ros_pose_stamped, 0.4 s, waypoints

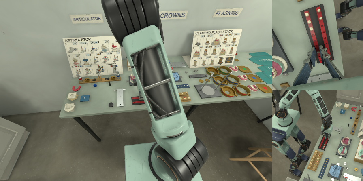R 441 44 31, 0 1 -100, -100 0 0, 16. Base. Camera -5 127 675, 61 -7 -79, -11 -99 0
pose: {position: {x: 0.4406, y: 0.0445, z: 0.0309}, orientation: {x: -0.707, y: 0.707, z: 0.002, w: 0.004}}
gripper: {position: 0.0159}
base: {forward: 0.0000, left: 0.0000, turn_left: 0.000}

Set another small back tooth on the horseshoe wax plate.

pose: {position: {x: 0.4408, y: 0.0453, z: 0.0299}, orientation: {x: -0.707, y: 0.707, z: 0.002, w: 0.005}}
gripper: {position: 0.0089}
base: {forward: -0.0002, left: -0.0002, turn_left: 0.000}
